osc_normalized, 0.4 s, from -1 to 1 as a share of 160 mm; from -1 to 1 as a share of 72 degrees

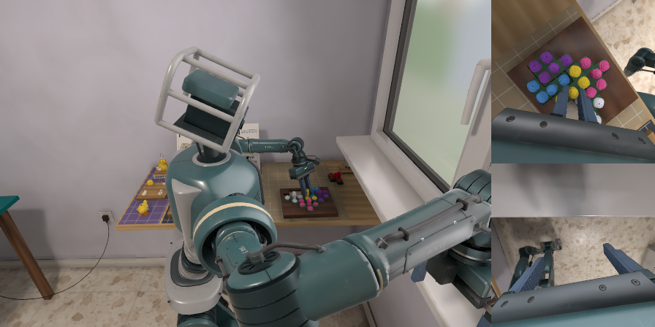R 353 -454 354, 0 0 -100, 0 -100 0, 110. L 430 312 61, 15 -29 -94, -88 -47 0, 18. Base. Camera 7 -697 799, 14 87 -48, 98 -19 -6

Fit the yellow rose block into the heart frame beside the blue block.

[0.000, 0.000, 0.000, 0.000, 0.000, 0.000, -1.00, -0.005, 0.005, -0.023, 0.000, 0.000, 0.000, 0.77, 0.000, 0.000, 0.000]
